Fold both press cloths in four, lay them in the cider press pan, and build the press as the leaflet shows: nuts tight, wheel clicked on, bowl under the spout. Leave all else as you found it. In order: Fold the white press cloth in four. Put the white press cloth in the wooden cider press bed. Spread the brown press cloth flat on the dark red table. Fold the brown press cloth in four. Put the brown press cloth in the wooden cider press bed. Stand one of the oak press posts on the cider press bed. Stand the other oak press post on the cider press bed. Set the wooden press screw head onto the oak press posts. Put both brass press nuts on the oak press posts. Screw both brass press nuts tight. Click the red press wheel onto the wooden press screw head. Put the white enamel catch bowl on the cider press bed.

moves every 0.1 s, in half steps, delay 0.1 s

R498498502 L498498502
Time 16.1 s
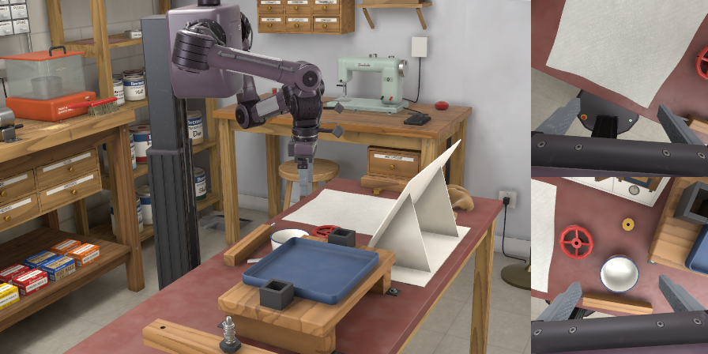C518 R520643665500600500484500401110e452549650 L528648753500600500483500401110e479626822

R500494502 L498494502
R500482502e504484501 L500484502e502484498
R497466503e504466501 L500468502e500466498
R497454503e502456500 L497456503e500456498
R497446503e502456500 L497448503e503456495
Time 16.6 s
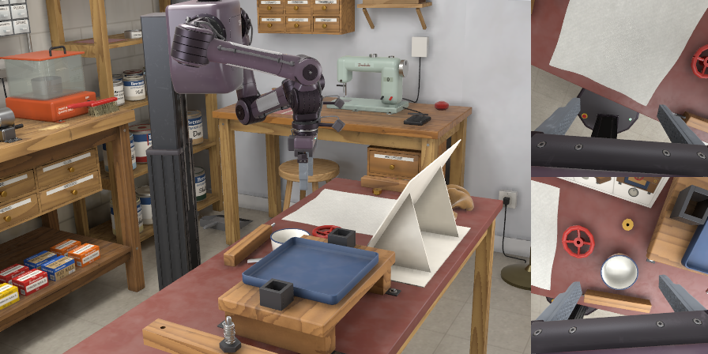C518 R520639665500600500484500401110e452545650 L529644753500600500483500401110e479622822

R498448502e502458500 L499450504e505458495
R498458502e504460501 L500456502e503460497
R500460502e504460501 L498458502e503460497
R500460502e504460501 L498460502e501460496
R497460503e504460501 L498462502e500460498
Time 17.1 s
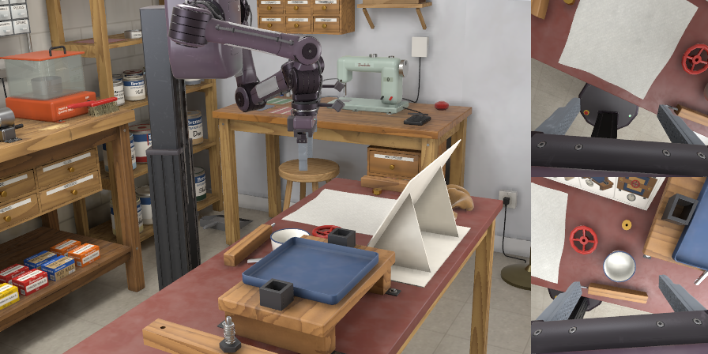C518 R520626665500600500484500401110e452534650 L528630753500600500483500401110e479611821

R497458503e504458501 L497460503e502458498
R498460502e504458501 L499462504e502458498
R498470502e508458500 L500470502e498460500
R497484503e508472500 L498484502e498474500
hold
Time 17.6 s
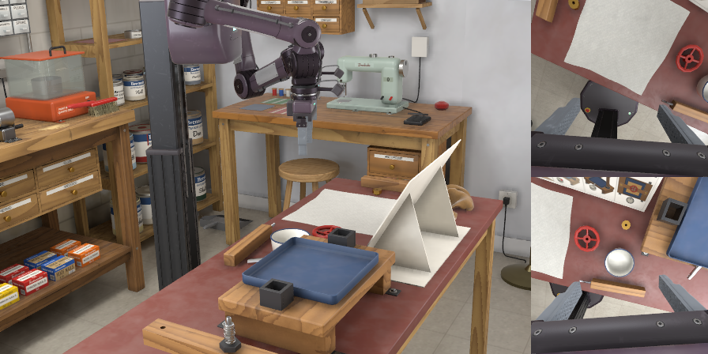C518 R520616665500600500484500401110e452523650 L528620753500600500483500401110e479600822

hold
hold
hold
hold
hold
Re502510498
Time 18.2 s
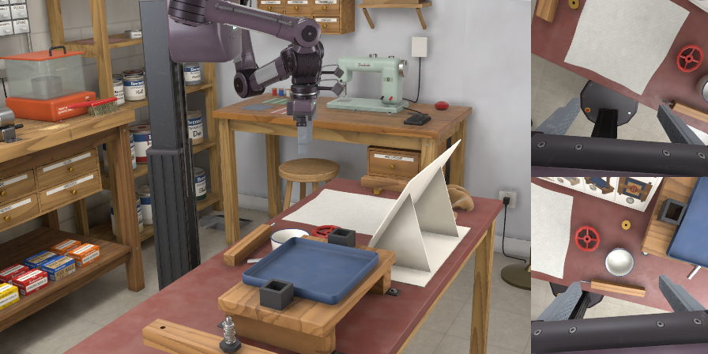C518 R520616665500600500484500401110e452522650 L528620753500600500483500401110e479599822

Re500518498
hold
Re500516500 Le503498497
hold
Re500514500 L499500504e505498497
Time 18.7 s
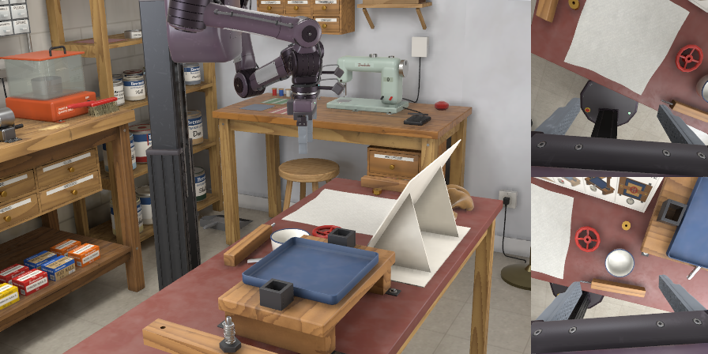C518 R520616665500600500483500401110e451525650 L528620753500600500483500401110e479599822

Le501500496
Re500516500 Le497500495
hold
Re502514502
hold
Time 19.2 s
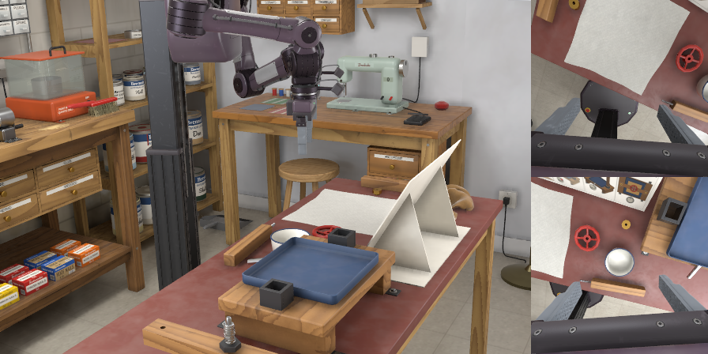C518 R520616665500600500484500401110e451529650 L528620753500600500483500401110e478599822

R498498502e502516500 Le503498495
Re502516502
hold
Re502516502
hold
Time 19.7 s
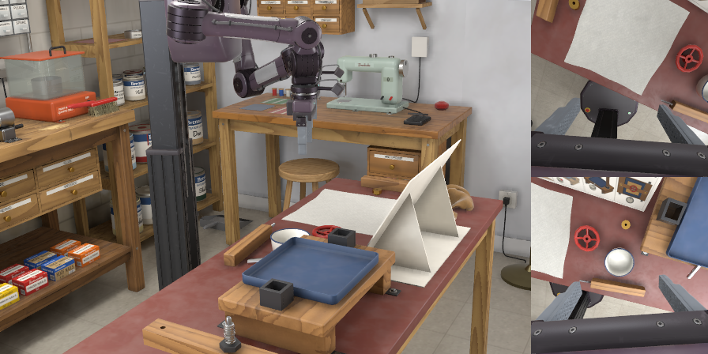C518 R520616665500600500484500401110e450532650 L528620753500600500483500401110e478599822

hold
hold
hold
R488524534490478490494 L509538523495526493492
R481550567482456480488 L523578542492550488484
R475556584479448475500 L525590553492558488500
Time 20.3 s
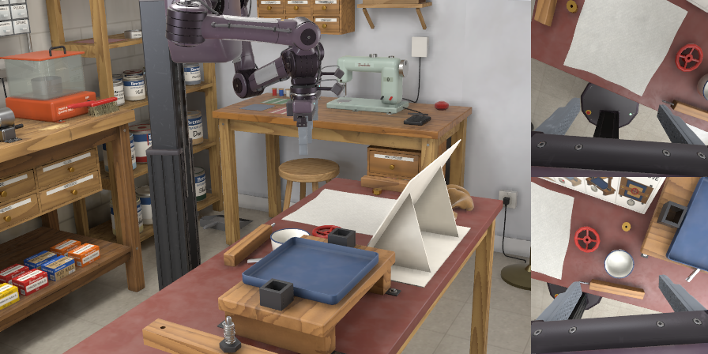C518 R519619667503600497490498400110e449533650 L530624755502600499476499403110e477600824

R475554584480446473483 L525586553493560486476
R475556583482448473500 L525582551493560486500
R478556579481450475487 L524574547493558486488
R482548570483454478500 L519558541496550491500
R485542564486460480500 L513542540501544496500
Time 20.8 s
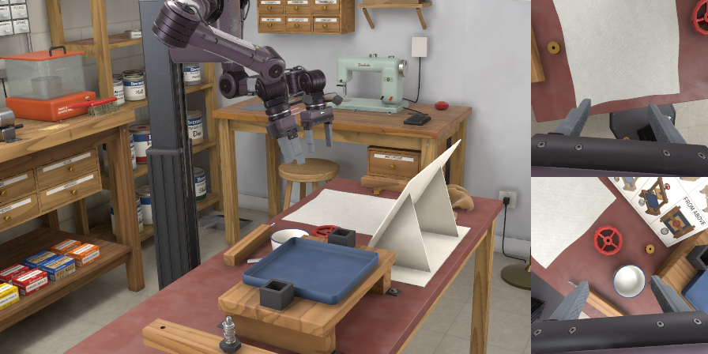C518 R513634690531594487535476410087e443534650 L537647768510599488427500431080e464601835

R488540563488462483492 L511536540503542497494
R492546570488460491500 L516532547506548499500
R497552575488460499491 L516530555510554500494
R502552572495466513500 L514522548508548500500
R505544561500476527500 L511514540506538501500
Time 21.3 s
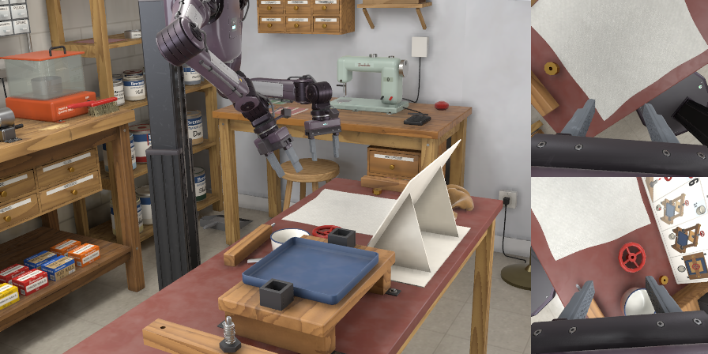C518 R511648708545589490563461433070e446546652 L541658780507599488404503472068e463601835

R506538553501480531490 L508512537508536502494
R510544556502478537500e582570545 L509514541508540502500
R514550565500476543500e602578566 L513516550508548500500
R517544561499478539496e596566573 L514518555510552500494
R511532550501484531500 L515520559512556503500
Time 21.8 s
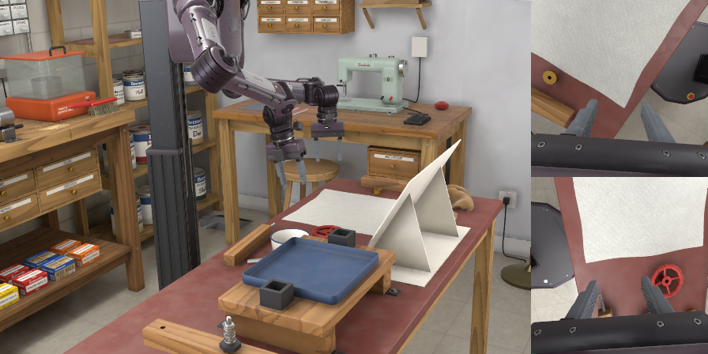C518 R514661725516599499585485450060e466565663 L545662791502600494401503513062e467601835

R504516530499490520500 L512514546508544502500
R499506512 L503504521504520499500
hold
L496498499500500500500
hold
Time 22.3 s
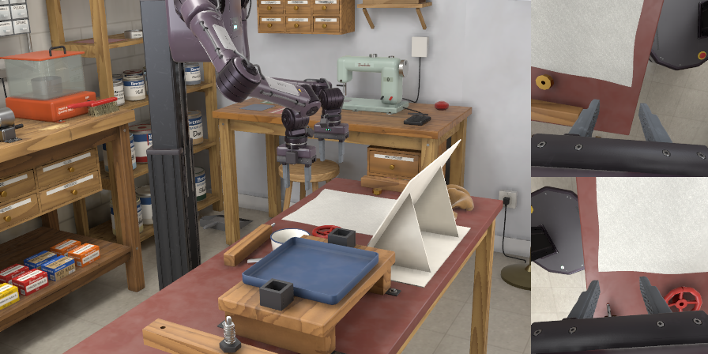C518 R515666732500600499591499458056e477571673 L548666801500600500410500543056e472601839

R500498500
B503499499
B511498495
B523496490
B534494486
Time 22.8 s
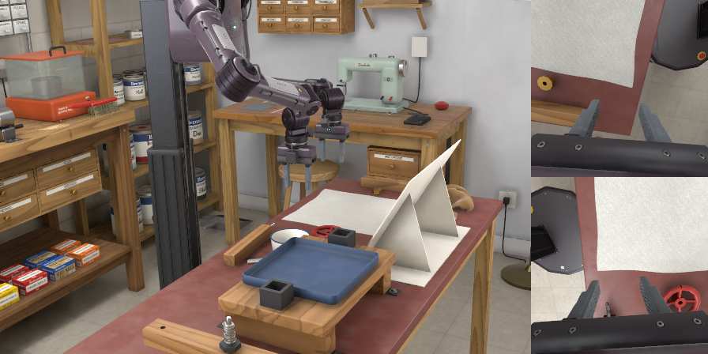C518 R516665731501600499590499457056e478571672 L549665800500600500410500543056e475601838

B540493483
B542492482
B541492483
B535494486
B526496489
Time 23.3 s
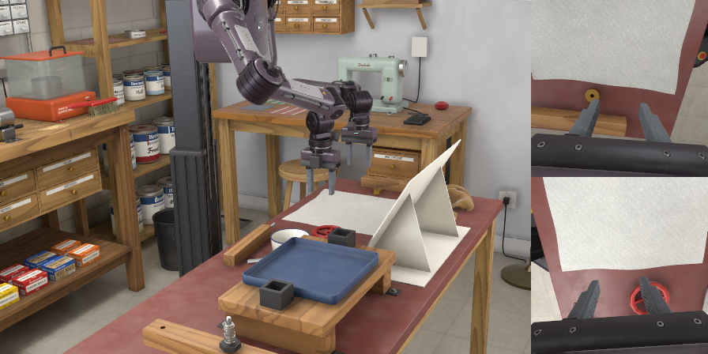C518 R535666718500600499587500451056e491571662 L571666785500600500413500549056e498601828

B514497493
R493498505500500500500
R495498503
hold
hold
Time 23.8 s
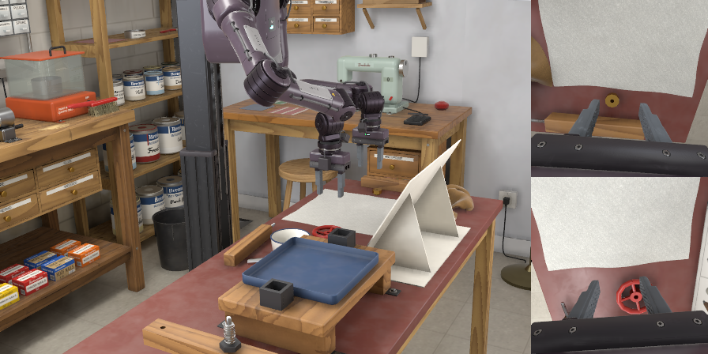C518 R539666713500600500586500450056e495571658 L577665779500600500414500551056e505601824

hold
hold
hold
hold
hold
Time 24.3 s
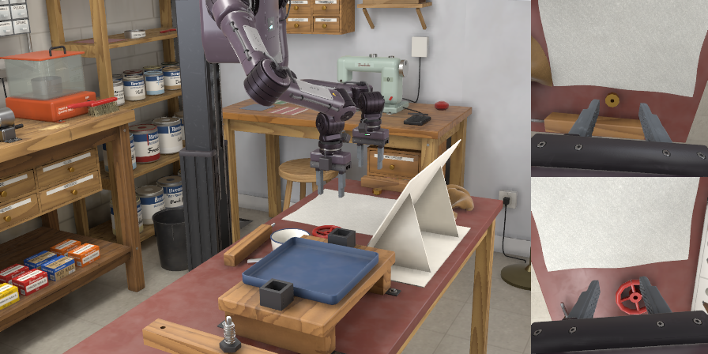C518 R540666713500600500586500450056e495571658 L578666779500600500414500551056e506601824

hold
Re495508505
Re479524512
Re467534517
Re464538523
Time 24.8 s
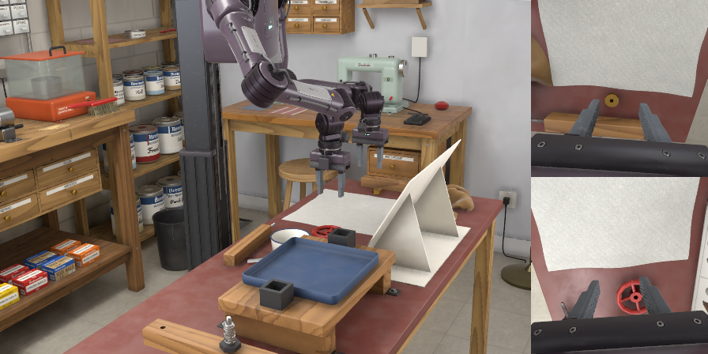C518 R539666713500600500586500450056e493574659 L578666779500600500414500551056e506601824

Re463538526
Re465536529
Re466536533
Re467536538
R500498502e468536542
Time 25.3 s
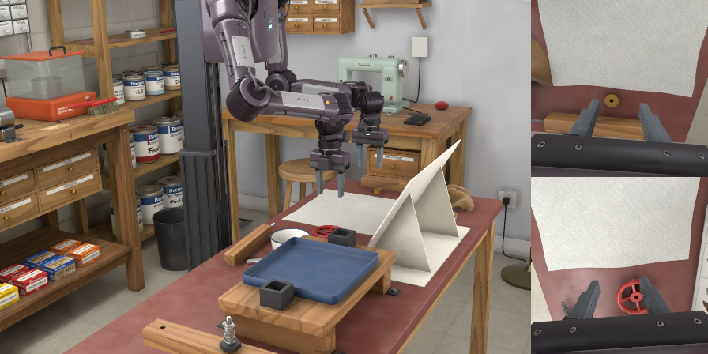C518 R539666713500600500586500449056e482584666 L577666779500600500414500551056e506601824

Re467534544
Re468532548
Re470530553
Re471528555
Re479522547
